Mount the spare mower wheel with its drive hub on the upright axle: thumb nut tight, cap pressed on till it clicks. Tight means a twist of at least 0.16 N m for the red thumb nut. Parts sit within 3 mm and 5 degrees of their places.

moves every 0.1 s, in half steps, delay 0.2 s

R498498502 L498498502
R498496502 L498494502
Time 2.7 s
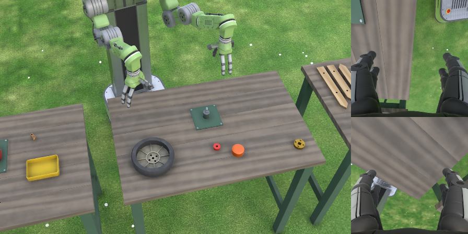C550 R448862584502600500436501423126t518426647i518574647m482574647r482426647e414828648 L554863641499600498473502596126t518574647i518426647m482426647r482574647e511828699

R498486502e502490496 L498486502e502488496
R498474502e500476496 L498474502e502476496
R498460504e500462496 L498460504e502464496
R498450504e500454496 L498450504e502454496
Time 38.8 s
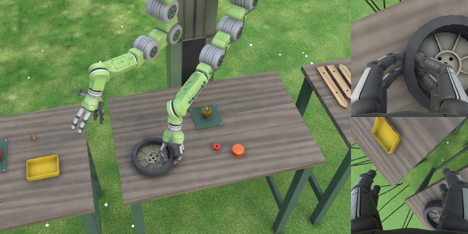C550 R399850527472588462546547575126t518426647i518574647m482574647r482426647e461813612 L491888509491589455402500519014t518515646i518484646m482484646r482515646e537816601

L506466499503512525500t500483492i500524488m500525488r500476488
Re498498498 L506464499503512523500t500479490i500526487m500527487r500472485e530528500
Re498498496 L504458500504510521500t500476488i500527487m500528486r500468482e525542497
L502452502502506514500t500474487m500529486r500466481e516532500
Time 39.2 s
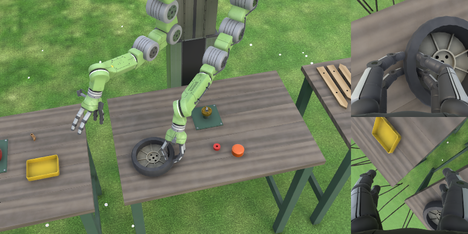C550 R399850527472588462546547575126t518426647i518574647m482574647r482426647e461812612 L492885509478588459404488525014t518517647i518487645m482485645r482516647e543821602

L502450502e508510499
L502462502t501475487
hold
hold
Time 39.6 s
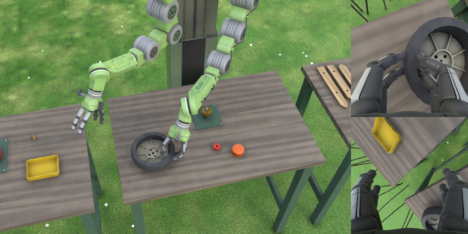C550 R399851527472588462546547575126t518426647i518574647m482574647r482426647e461813612 L492877509470587461406481529014t518517647i518487645m482485645r482516647e545825603

hold
L502494504500500504500
L503492506
L514484516502502504500
L531470528502506502500
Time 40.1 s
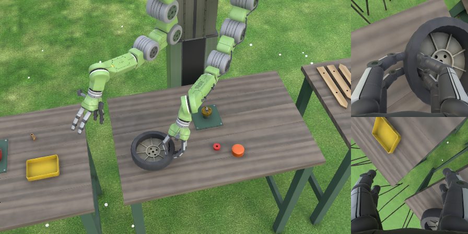C550 R399850527472588462546547575126t518426647i518574647m482574647r482426647e461813612 L492876509470587461406481528014t518517647i518487645m482485645r482516647e546825603

L549460542502508500500
L560450551502508500500
L566450558502508500500t500474487i500526488r500466480
L569456562504510500500
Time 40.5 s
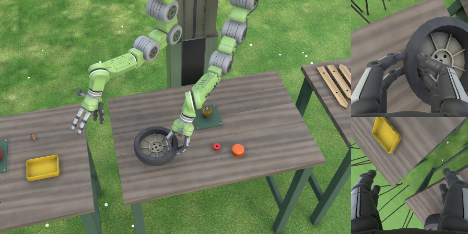C550 R399851527472588462546547575126t518426647i518574647m482574647r482426647e461813612 L498870514469587462407481532014t518517647i518487645m482485645r482516647e551831608

L573470565504510500500
L574482569502512500500
L576490571502512502500
L578494572502512502500
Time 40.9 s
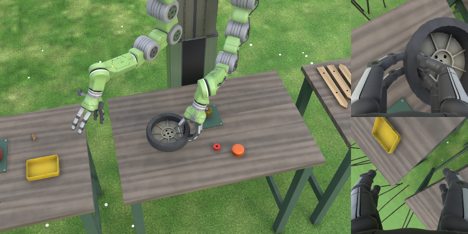C550 R399850527472588462546547575126t518426647i518574647m482574647r482426647e461813612 L512863527468588465409482538014t518517647i518487645m482485645r482516647e559838617

L578498570504512502500
L576500571504512502500
L576500571502512502500
L576498571502512500500e532520554
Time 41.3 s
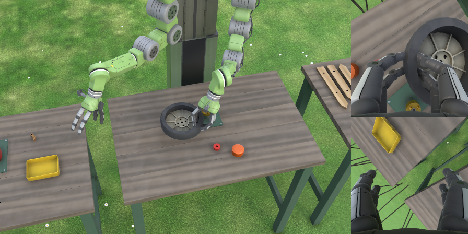C550 R399850527472588462546547575126t518426647i518574647m482574647r482426647e461813612 L527862541465588468413482545014t518517647i518487645m482485645r482516647e567844629

L576498571502512500500i500525488r500466479e528516552
L574498569504512502500e526512549
L569500564504510502500
L560502555504508502500
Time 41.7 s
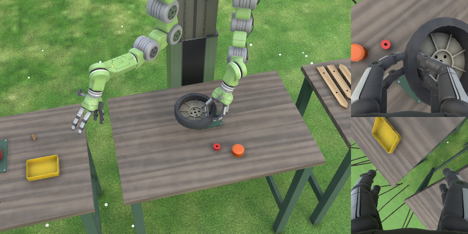C550 R399850527472588462546547575126t518426647i518574647m482574647r482426647e460813612 L542862555463588470417483552014t518517647i518487645m482485645r482516647e574848641

L542514541504506502500
L525524525
L511518513t501473486i500525489
L505506507
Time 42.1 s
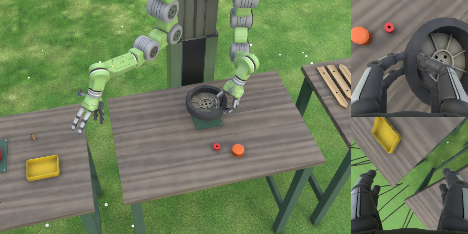C550 R399850527472588462546547575126t518426647i518574647m482574647r482426647e460813612 L552864565461588473420482557014t518517647i518487645m482485645r482516647e576849649

hold
hold
hold
hold
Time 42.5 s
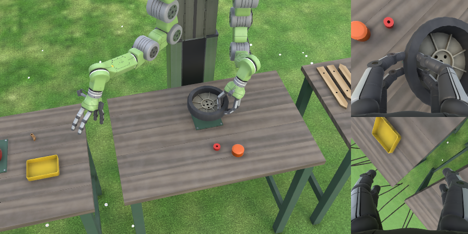C550 R399850527472588462546547575126t518426647i518574647m482574647r482426647e460813612 L553866565461588473420482557014t518517647i518486645m482485645r482516647e576849649

L502500502
L500504504500500500500
L500508504
L500508504
L502508504500500502500
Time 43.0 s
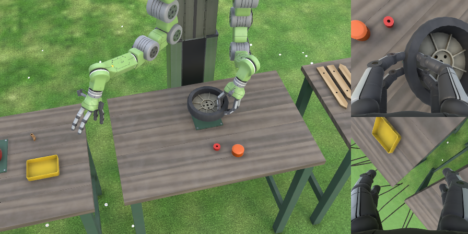C550 R399850527472588462546547575126t518426647i518574647m482574647r482426647e460813612 L553868566462588473419483557014t518517647i518486645m482485645r482516647e576850650

L502508504i499525489m499529487r499466478
L502510504
L502508502
L502508502
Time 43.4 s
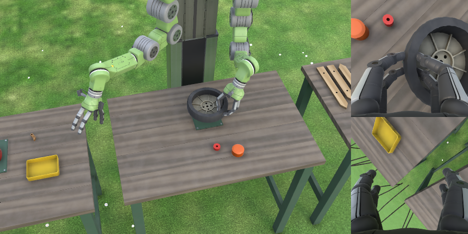C550 R399850527472588462546547575126t518426647i518574647m482574647r482426647e460813612 L553870566462588472419483557014t518516647i518486645m482485645r482515646e576851651

L504510502
L504510502
L504510502
L504510502
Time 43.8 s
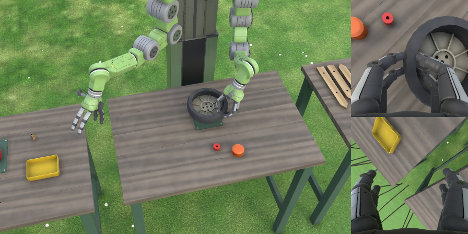C550 R399851527472588462546547575126t518426647i518574647m482574647r482426647e460813612 L553872566462588472419483556014t518515646i518485646m482484646r482515646e576851652

L504510502
L504510502i499527487m499530486r499466479
L504506502
hold
